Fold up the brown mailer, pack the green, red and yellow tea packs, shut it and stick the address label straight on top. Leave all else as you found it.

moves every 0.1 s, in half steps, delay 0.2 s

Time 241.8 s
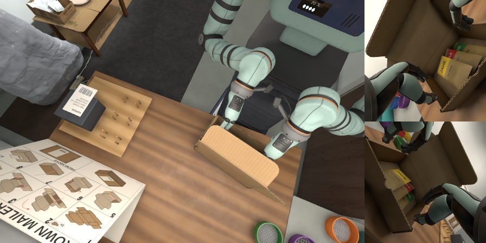C570 R531642299474597497460486409037t513515605i518564606m504565606e525639385 L563639272507600496566498575038t513486604i518436605m503434605e635636299

R479578494507508492500t500495500i500504500m500504500e443490507 L535456404557512557500t500496500m500505500
R473574508500502494500t500493500i500507500m500506500e434490525 L509468398555510557500t500496500m500505500e503482471
R478558513t500493500e455494525 L492480402551508551500i500503500m500501500e472480467
R491540507e477496514 L485488414545508544500t500493499i500506499m500502500e462476465
R499526502 L488494443528504531500t500499500i500501500m500501500
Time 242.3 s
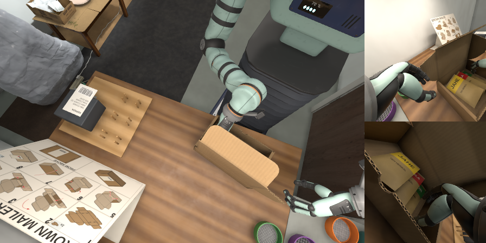C570 R526660295482598511447500415051t512508605i518571606m503571606e526638377 L571628247462579547575497566026t513480605i518442605m503441605e649631288

R501518503501500498500 L496498479i500498500
R500520504 L496500498501500503500
hold
Rt502498500i502501500
Rt503498500
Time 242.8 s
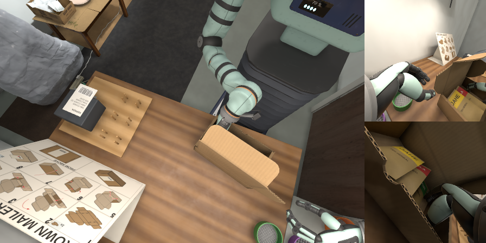C570 R526664295482598510447499415054t511506605i516573605m503573606e523638379 L569626237450561561578500563023t513478604i518443605m503442605e643627283

Ri503501500
L490508503
Rt504498500i503502501 L474520507
Ri504502501 L466526514
Rt504498500 L471526523
